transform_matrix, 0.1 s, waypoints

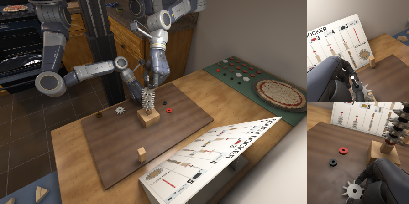R 409 49 32, 7 40 -92, 99 -16 0, 18, tips 15 22 125, 15 67 126, 7 43 74, -10 40 66, -21 39 60. L 521 -13 239, -6 -40 -91, -99 14 0, 9, tips 18 -29 106, 18 -61 108, 7 -44 66, -10 -42 59, -22 -40 54. Base. Camera 878 -225 584, -57 39 -72, 55 84 2
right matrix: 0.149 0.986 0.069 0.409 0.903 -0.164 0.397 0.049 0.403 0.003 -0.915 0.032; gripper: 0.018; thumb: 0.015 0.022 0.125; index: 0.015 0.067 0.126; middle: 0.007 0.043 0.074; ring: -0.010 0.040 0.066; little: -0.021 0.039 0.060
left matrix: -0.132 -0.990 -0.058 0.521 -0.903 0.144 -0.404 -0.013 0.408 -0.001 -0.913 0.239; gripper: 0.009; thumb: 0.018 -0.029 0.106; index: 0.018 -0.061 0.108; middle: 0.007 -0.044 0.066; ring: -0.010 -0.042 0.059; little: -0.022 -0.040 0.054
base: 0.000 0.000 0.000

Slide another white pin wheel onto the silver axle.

right matrix: 0.148 0.987 0.070 0.409 0.903 -0.164 0.397 0.050 0.403 0.004 -0.915 0.050; gripper: 0.002; thumb: 0.016 0.036 0.122; index: 0.017 0.052 0.122; middle: 0.007 0.043 0.071; ring: -0.010 0.040 0.063; little: -0.021 0.039 0.057
left matrix: -0.119 -0.992 -0.051 0.520 -0.904 0.129 -0.407 -0.013 0.410 -0.002 -0.912 0.224; gripper: 0.006; thumb: 0.017 -0.030 0.106; index: 0.019 -0.057 0.106; middle: 0.007 -0.044 0.065; ring: -0.010 -0.041 0.059; little: -0.022 -0.040 0.053
